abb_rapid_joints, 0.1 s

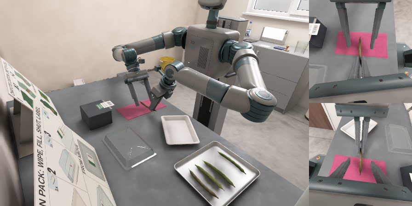R joints 72 29 -70 110 -93 69 -14, 554 49 51, 0 60 -80, 100 1 0, 80. L joints 77 46 -75 120 -93 74 -5, 547 111 45, 10 -43 -90, -97 -23 0, 9. Torso joints 614. Base. Camera 1045 778 567, -52 -68 -51, -81 59 4
T_ROB_R: MoveAbsJ [72.1,28.7,-70.5,109.8,-93.2,68.9,-13.9], vmax, fine, tool0;
T_ROB_R: g_MoveTo 79.7;
T_ROB_L: MoveAbsJ [77.1,46.1,-74.6,119.8,-92.8,73.8,-4.7], vmax, fine, tool0;
T_ROB_L: g_MoveTo 8.6;
Set_torso [613.6];
Set_base [0.0,0.0,0.0];

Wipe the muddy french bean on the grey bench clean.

T_ROB_L: MoveAbsJ [76.8,45.6,-74.8,119.8,-93.6,73.4,-4.3], vmax, fine, tool0;
T_ROB_L: g_MoveTo 7.9;
